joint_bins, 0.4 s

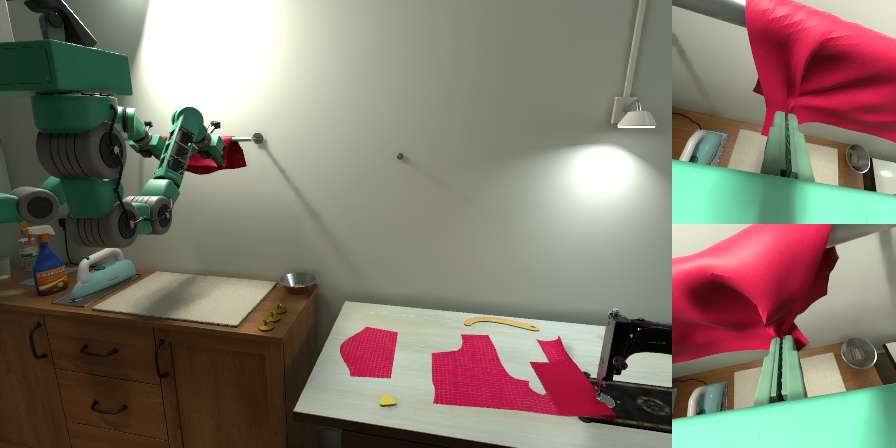R joints -9 9 61 64 142 102 155, 666 -163 1293, 77 0 -64, 0 -100 0, 2. L joints -20 16 55 62 133 102 162, 666 66 1294, 77 0 -64, 0 -100 0, 2. Torso joints 410. Base. Camera -673 -912 1448, 94 22 -25, 23 -97 -1

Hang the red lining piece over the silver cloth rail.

128 130 127 126 128 128 128 0 128 129 127 127 129 127 129 10 128 128 128 128
